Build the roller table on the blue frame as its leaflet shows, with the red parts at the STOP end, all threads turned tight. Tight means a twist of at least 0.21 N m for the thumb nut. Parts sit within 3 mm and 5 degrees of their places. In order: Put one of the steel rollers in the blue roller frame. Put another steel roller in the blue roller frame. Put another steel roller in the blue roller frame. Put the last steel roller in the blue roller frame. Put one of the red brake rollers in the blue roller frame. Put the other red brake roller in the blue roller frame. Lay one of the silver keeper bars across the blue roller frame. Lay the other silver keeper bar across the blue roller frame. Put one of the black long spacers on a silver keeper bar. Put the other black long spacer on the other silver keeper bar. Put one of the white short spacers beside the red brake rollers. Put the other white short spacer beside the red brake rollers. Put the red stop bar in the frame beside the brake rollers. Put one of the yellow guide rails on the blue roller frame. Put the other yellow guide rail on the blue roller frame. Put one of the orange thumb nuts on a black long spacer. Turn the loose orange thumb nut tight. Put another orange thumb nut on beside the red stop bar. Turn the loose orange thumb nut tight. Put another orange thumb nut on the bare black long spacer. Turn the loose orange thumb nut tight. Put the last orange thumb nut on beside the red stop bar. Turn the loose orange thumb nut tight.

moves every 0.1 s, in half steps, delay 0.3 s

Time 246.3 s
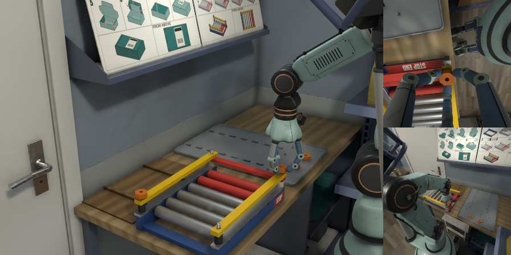C522 R563643530500600500518500402026t500479646i519510646m483511646e631537496

R500500500500618500500
R500500500500618500500i488494494
R500500500500618500500
R500500500500618502500
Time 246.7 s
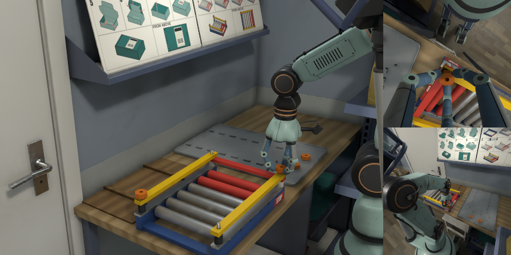C522 R564643530500600500434500425025t500479646i518510646m482511646e631537496

R500500500500618502500
R500500500500620500500
R500500500500618500500
R500500500500618500500
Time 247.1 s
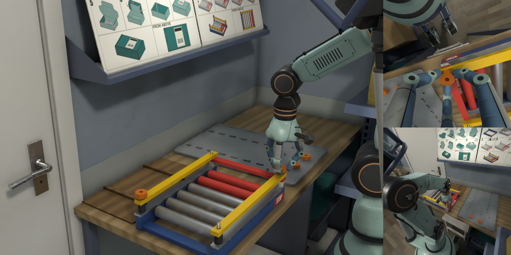C522 R563643530500600500401500515025t500479646i518510646m482511646e631537496

R500500500500620500500
R500500500500618500500
R502500500500618502500
R502500500500618502500
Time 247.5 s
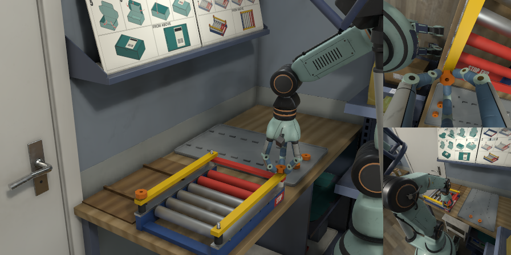C522 R563643530501600500449501586025t500479646i518510646m482511646e630537497

R502500500500620500500
R500500500500618500500
R500500500500618500500
R502500500500620500500
